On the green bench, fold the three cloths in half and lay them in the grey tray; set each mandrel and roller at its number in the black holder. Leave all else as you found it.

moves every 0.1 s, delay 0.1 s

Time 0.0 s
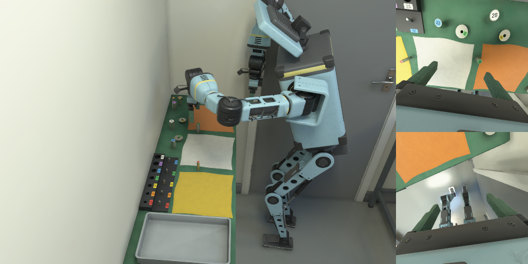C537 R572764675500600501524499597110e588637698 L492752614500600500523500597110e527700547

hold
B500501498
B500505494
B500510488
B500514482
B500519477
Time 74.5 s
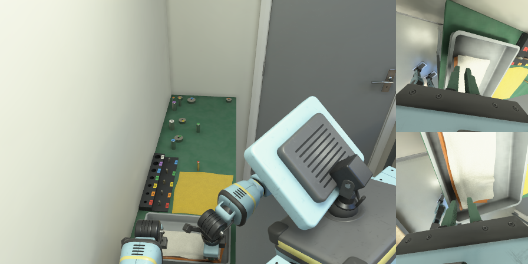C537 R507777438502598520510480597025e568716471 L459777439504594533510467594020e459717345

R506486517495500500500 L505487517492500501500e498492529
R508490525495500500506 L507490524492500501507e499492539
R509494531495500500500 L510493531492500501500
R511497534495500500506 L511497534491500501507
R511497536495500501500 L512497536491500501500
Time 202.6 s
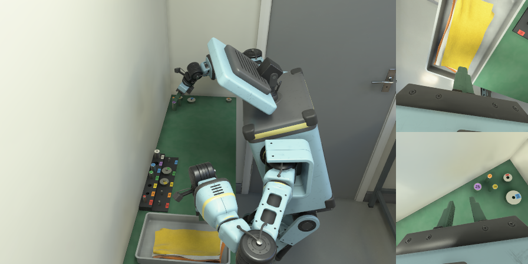C537 R468762674454587520539499592036e568705674 L498756457500600500492500600000e532706388

R502503542501503500497
R502506537500502500500
R502510530500502501500
R502512525
R501512519500502500500
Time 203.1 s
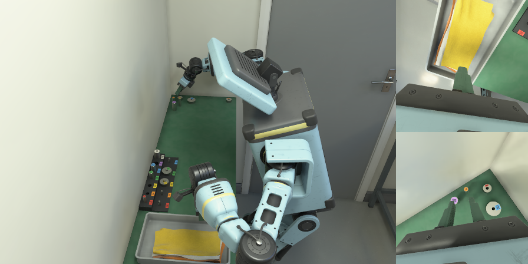C537 R469765694455586522543499590033e570706674 L498756457500600500492500600000e532706388

R500510514
R500506508
hold
hold
hold
hold
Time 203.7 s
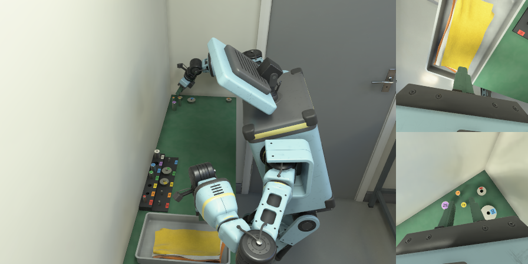C537 R470769699455586523544499590033e568707674 L498756457500600500492500600000e532706388

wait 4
R501505500
R502511500500500500497
R501515500
R500516499
R501517499
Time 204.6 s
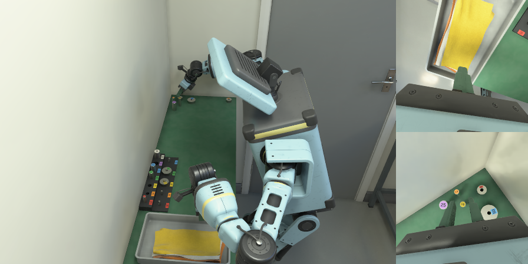C537 R470773699455586523544499590030e568707674 L498756457500600500492500600000e532706388

R501516500
R500514500
R499511500
R500506500
R501502500
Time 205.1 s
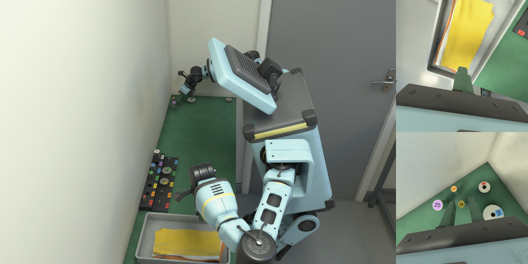C537 R470781699455586523544499590030e566709674 L498756457500600500492500600000e532706388

hold
hold
R500500500500500500490
hold
hold
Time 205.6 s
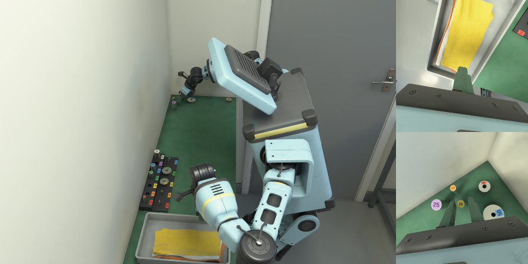C537 R470781699455586523544499590022e566709674 L498756457500600500492500600000e532706388

hold
R500500500500500500480
hold
hold
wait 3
R501495500
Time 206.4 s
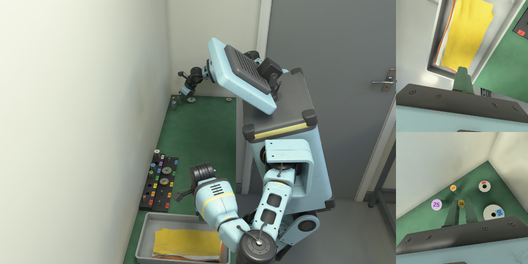C537 R470781699455586523544499590015e566709674 L498756457500600500492500600000e532706388

R502490499
R503486498
R505485496
R506483493
R507482491500499500500
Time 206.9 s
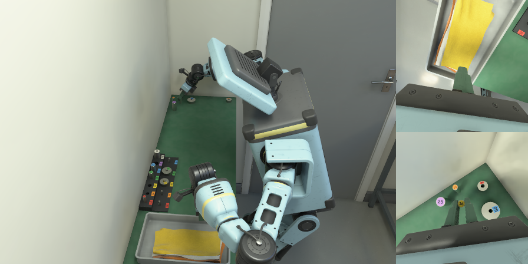C537 R473774697455586523544499590015e571707674 L498756457500600500492500600000e532706388

R507482487500498500500
R507483483500497500500
R504483477500497500500
R501486472500497500500
R498489468500497500500
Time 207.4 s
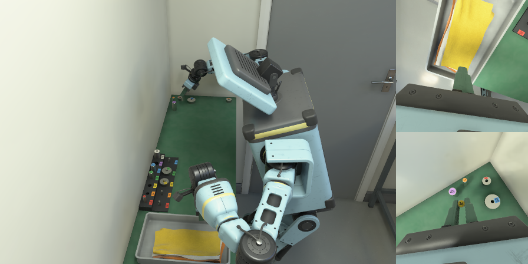C537 R475766688454586521540499592015e576706674 L498756457500600500492500600000e532706388

R496491465500497499500
R494494460500497499500
R493496458500497500500
R493498457499497500500
R493499455499497500500
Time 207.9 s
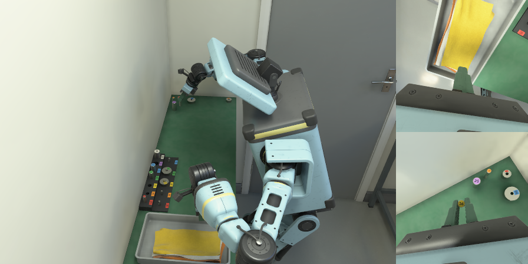C537 R472762667453586519535498594015e573706674 L498756457500600500492500600000e532706388

R492500454500497500500
R493501454500497500500e475498497
R493501454500497499500
R492499455500498500500
R493501455499498500500
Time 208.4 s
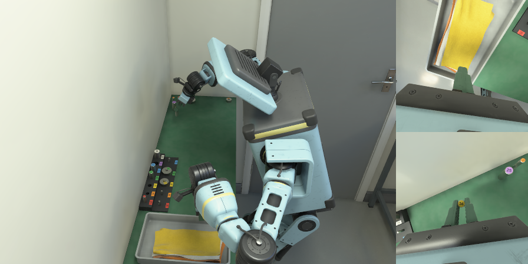C537 R467762642452586516530498595015e560706673 L498756457500600500492500600000e532706388

R493500455499497500500
R493500455500497500500
R493500454500497500500e463499485
R493500454500497499500
R493500454
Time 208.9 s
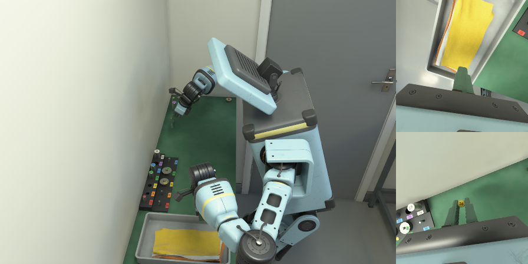C537 R463762617452586514525499597015e542707667 L498756457500600500492500600000e532706388

R493501454500498500500
R493500455500497500500
R493499455500497500500
R493500454499497500500e467499471
R493501454
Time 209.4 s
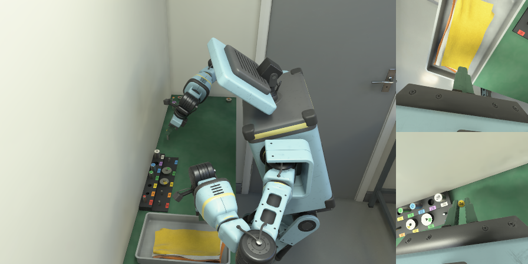C537 R458762592451587512521499598015e521708655 L498756457500600500492500600000e532706388

R493500455500498500500
R493500455500497500500
R493499455500497500500
R493500455500497500500
R493500454500497500500
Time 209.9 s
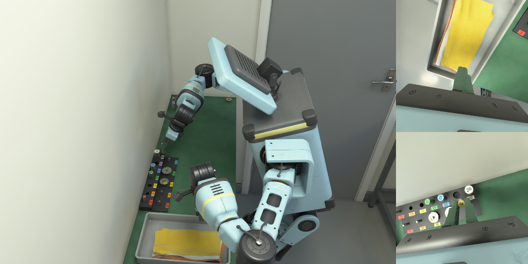C537 R454762567451587509516498599015e505708636 L498756457500600500492500600000e532706388

R493500454500497500500
R493500455
R492501458499498501500
R491503461499497501500
R488506468
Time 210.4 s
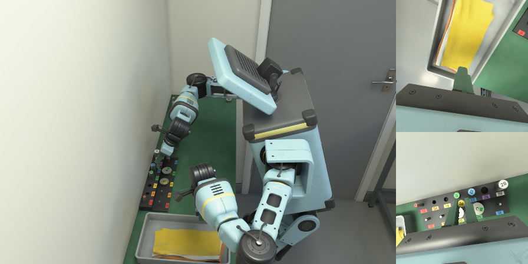C537 R449763542450587507512499599015e495709614 L498756457500600500492500600000e532706388

R487508474500499500500
R487511480
R487513485
R490513490
R493512493
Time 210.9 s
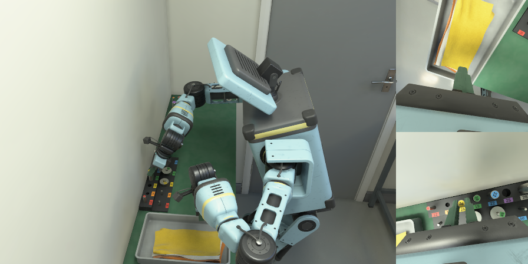C537 R442769530450587506510499599015e492712600 L498756457500600500492500600000e532706388

R496511497
R498509499
R499505500
hold
hold
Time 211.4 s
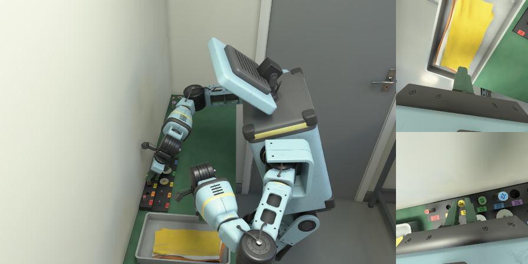C537 R440773529450587506510499599015e492715597 L498756457500600500492500600000e532706388

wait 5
R501502500
R501504500
R501504499
R500503499
R500503500
R500503500
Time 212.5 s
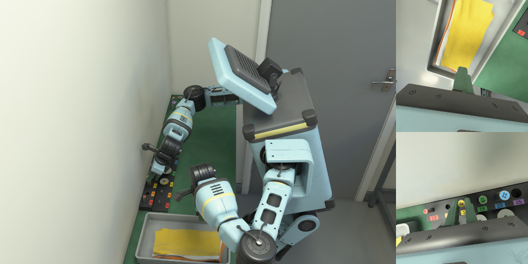C537 R440775529450587506510499599015e493716597 L498756457500600500492500600000e532706388

hold
hold
hold
R500501500
R500502500
R500504500
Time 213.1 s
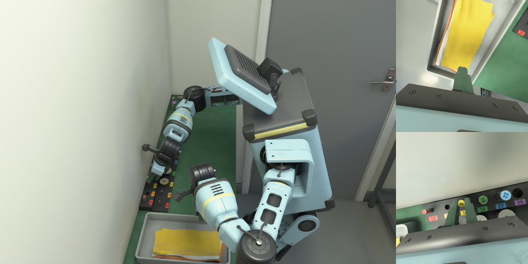C537 R440776529450587506510499599015e493717597 L498756457500600500492500600000e532706388

R500505500
R500506500
R500506500
R500505500
R500503500
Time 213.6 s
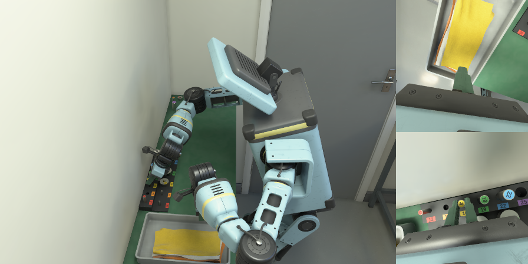C537 R440779529450587506510499599015e493718597 L498756457500600500492500600000e532706388

hold
hold
R500501500500501500510
hold
hold
hold
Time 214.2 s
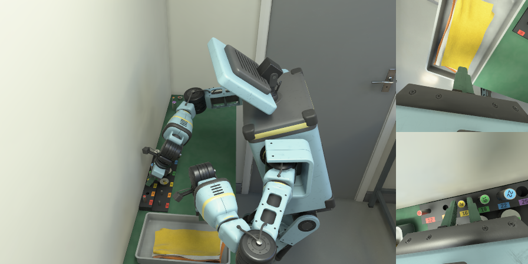C537 R440780529450586507511499599025e493719596 L498756457500600500492500600000e532706388

hold
hold
R500494500
R500487501
R501483502
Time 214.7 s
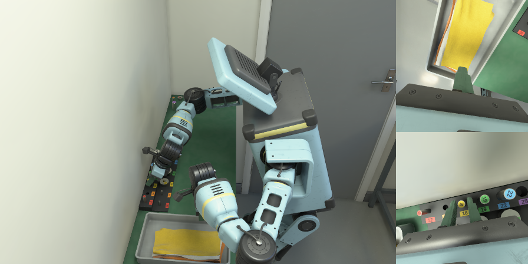C537 R441779529450587507511499599025e493718596 L498756457500600500492500600000e532706388

R502482504
R504479509
R506478515500501500500
R507480521500503500500
R508482527500503500500
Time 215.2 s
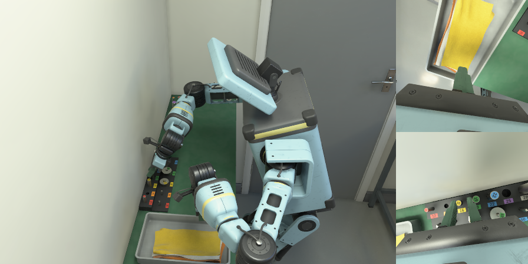C537 R442768533450586507512499599025e493712602 L498756457500600500492500600000e532706388

R508487534500503500500
R506492539501503500503
R505497543501503499500
R505499545500503499500
R505500547500503500500
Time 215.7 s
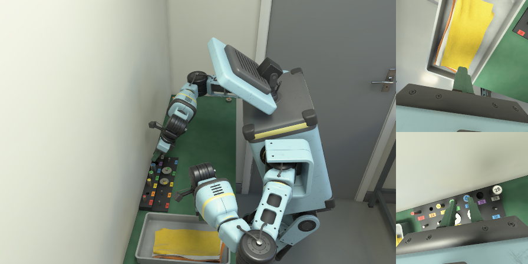C537 R447762552451586510517499598028e497708619 L498756457500600500492500600000e533706388

R505500547500503500500
R504500547500503500500
R504500546500502500503
R505500546500502500500
R505500547501503500504
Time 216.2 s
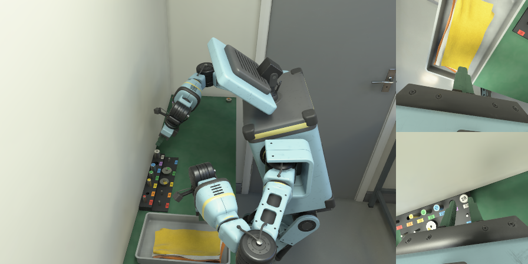C537 R450762578451586512522499598028e508708641 L498756457500600500492500600000e533706388

R504500547501503500500
R504500546500503500500
R505500547500503500500
R505500547500503500500
R505500547500503500500
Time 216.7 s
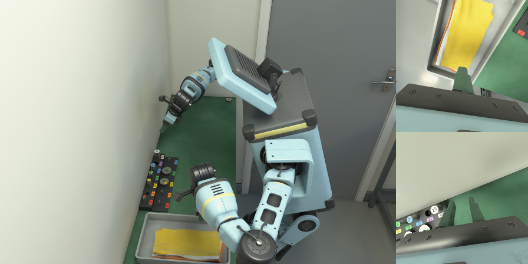C537 R453762606452586515528499596032e528707660 L498756457500600500492500600000e533706388

R505500546500503500504
R504500546500503500500e530496517
R504500547500503500500e530495515
R504500547500503500500
R505499547500503500500
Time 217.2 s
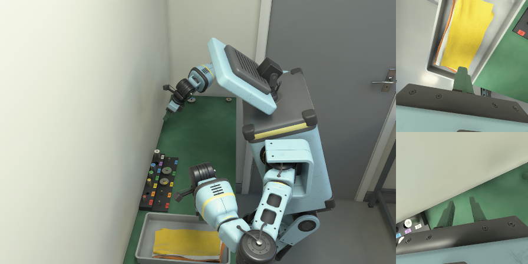C537 R456762629453587517533499595036e541706667 L498756457500600500492500600000e533706388

R505500547
R505499546501502501503
R505500546501503501500
R504500546500503500504
R504500546500503500500
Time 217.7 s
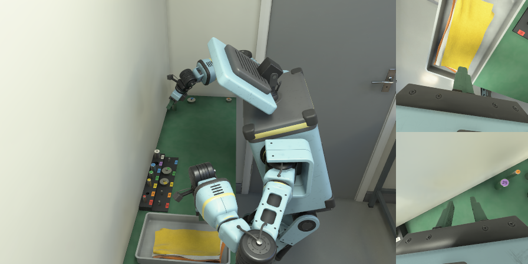C537 R459762655453586520537499593039e556706672 L498756457500600500492500600000e533706388

R504501545500503500500
R505504541500503500500
R504507537500503500500
R503509531
R503511524501502501500
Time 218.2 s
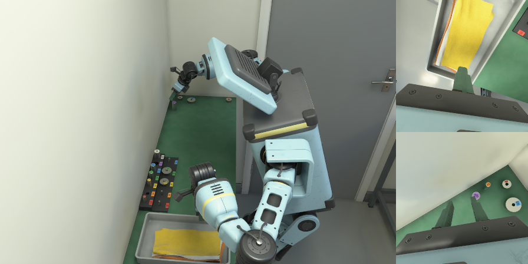C537 R462764680455587522542499591041e563707673 L498756457500600500492500600000e533706388

R503512519
R502510514500501500500
R501506508
hold
hold
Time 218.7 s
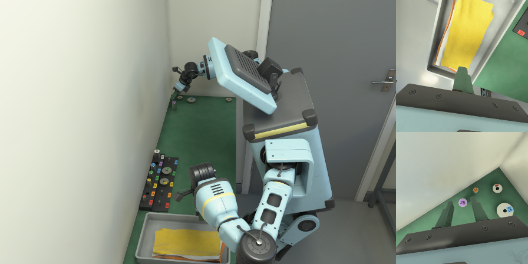C537 R463769688455586523544499590041e563708674 L498756457500600500492500600000e532706388

hold
hold
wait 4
R499506500
R498512500
R498515500
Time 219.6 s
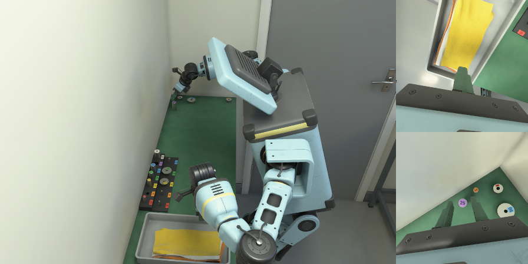C537 R463771688455586523544499590041e563708673 L498756457500600500492500600000e532706388

R498516500
R499517500
R499515500e495500499
R500514501
R500511500
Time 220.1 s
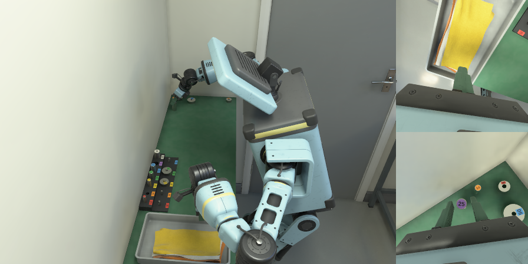C537 R462779688455586523544499590041e561709673 L498756457500600500492500600000e533706388

hold
R500501500
hold
hold
R500500500500501500488
hold
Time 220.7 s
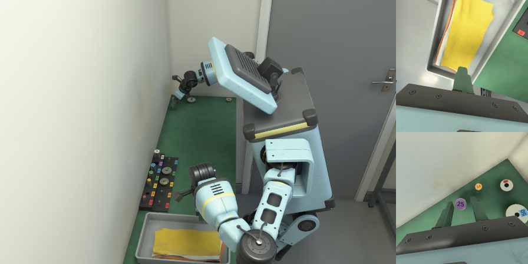C537 R463781688455586523544499590036e560710673 L498756457500600500492500600000e533706388

R500500500500500500500
R500500500
R500500500500500500471
hold
hold
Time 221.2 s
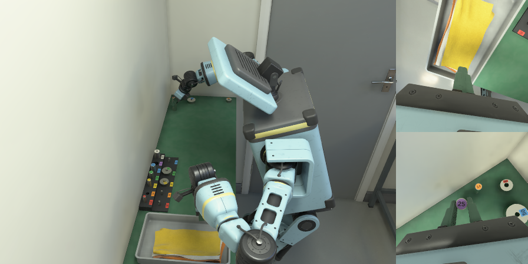C537 R462781688455586523544499590024e560710673 L498756457500600500492500600000e533706388

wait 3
R501496500
R502491499
R501485497
R502483496
R505480493500499500500
R506478489500498500500
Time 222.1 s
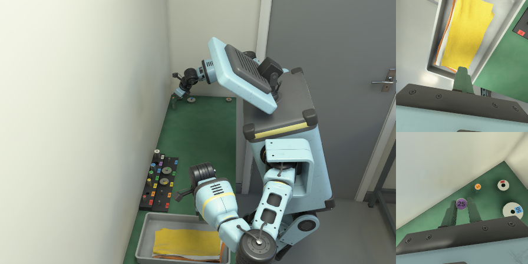C537 R464775687455586523544499590024e563708673 L498756457500600500492500600000e533706388

R506478483500497500500
R505480478500497500500
R504483472500496500500
R502487468500496500500
R500492463500496500500
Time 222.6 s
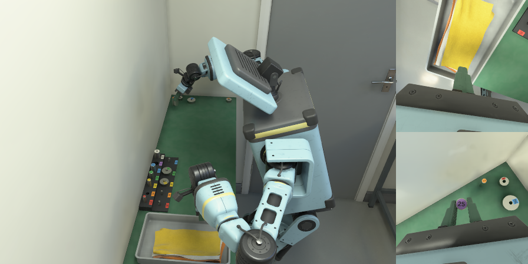C537 R466765677454586521539499592024e567707674 L498756457500600500492500600000e533706388

R498496458500496500500
R497497455500496500500
R497498454500496500500
R497499454500496499500e480497497
R497499454499496499500
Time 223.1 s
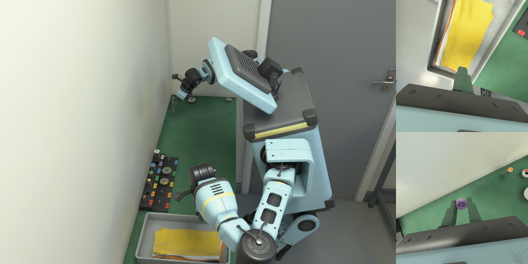C537 R465763654452586518532498595024e561707673 L498756457500600500492500600000e533706388

R497497454500496500500
R497498454500496500500
R497499454500496500500
R497499454499496500500
R497499454499496500500
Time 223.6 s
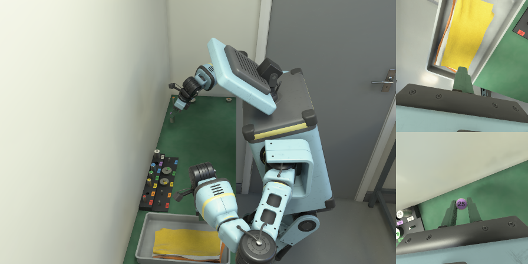C537 R463762628452586514525498597024e547707670 L498756457500600500492500600000e532706388

R497498455500496500500
R497498454500496500500
R497499454500496500500e466498479
R497499455500496500500
R495499455500496500500
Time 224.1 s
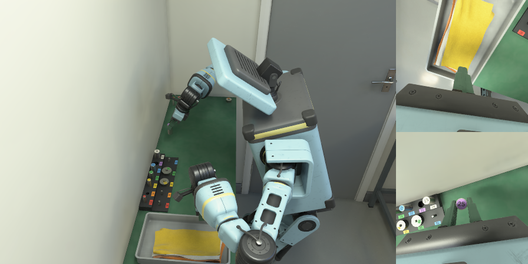C537 R460762603451586510518499598024e530707661 L498756457500600500492500600000e532706388

R492500455500497500500
R489500457500497500500
R487503460500497500500
R486505463499497500500
R485507469
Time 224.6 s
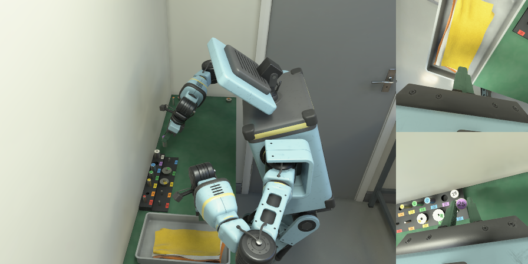C537 R454762577450587507512498599024e509709642 L498756457500600500492500600000e532706388

R484509475
R485511481
R487512486
R490513490
R493512494
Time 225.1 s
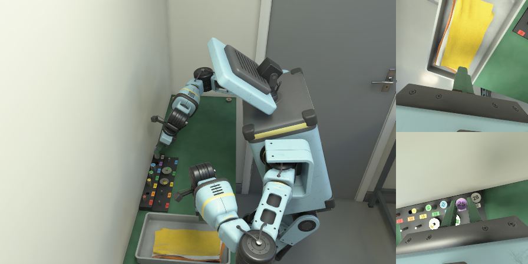C537 R446768566450587506511499599024e503712633 L498756457500600500492500600000e532706388

R496510497
R498508498
R500504499
R500501500
hold
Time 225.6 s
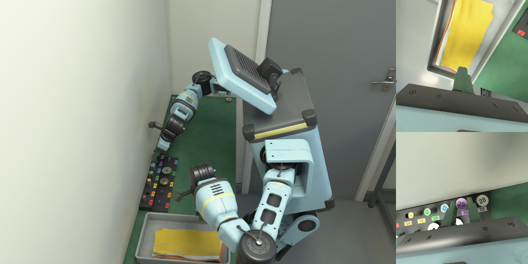C537 R444773565450586506510499599024e502715630 L498756457500600500492500600000e532706388

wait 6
R501501500
R502504501
R502505501
R501503500
R500503499
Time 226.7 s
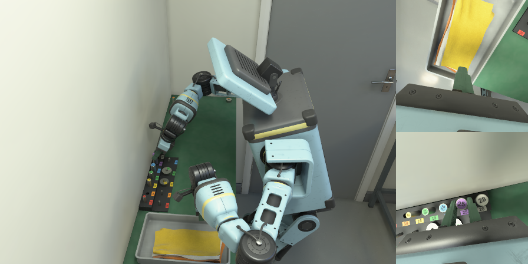C537 R444775565450586506510499599024e503716631 L498756457500600500492500600000e532706388

R500503500
hold
hold
hold
R500501500
R500502500
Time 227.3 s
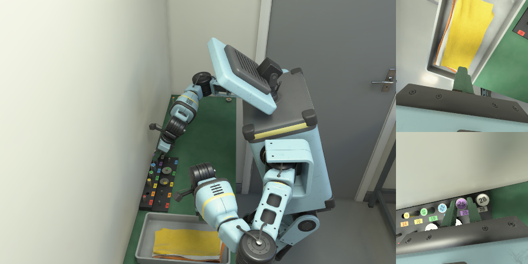C537 R444776565450586506510499599024e503717631 L498756457500600500492500600000e532706388

R500504500501500500500
R500505500
R500505500
R500505500
R500504500
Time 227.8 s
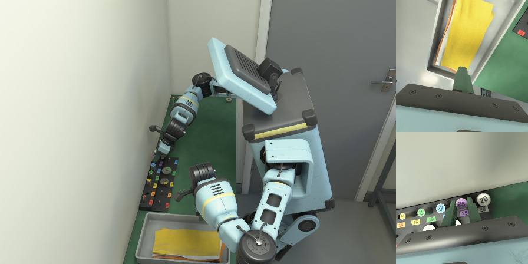C537 R444779565450586507510498599024e502718630 L498756457500600500492500600000e532706388

R500503500
hold
hold
R500501500500500500510
hold
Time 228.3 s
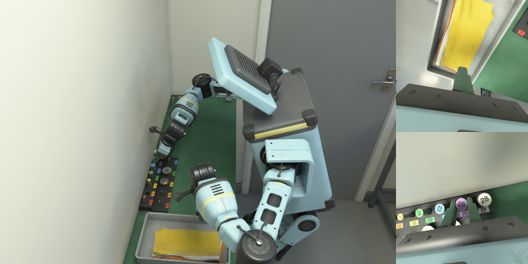C537 R444780565450586507510498599024e502718630 L498756457500600500492500600000e532706388

hold
hold
hold
hold
R500494500
R501488501
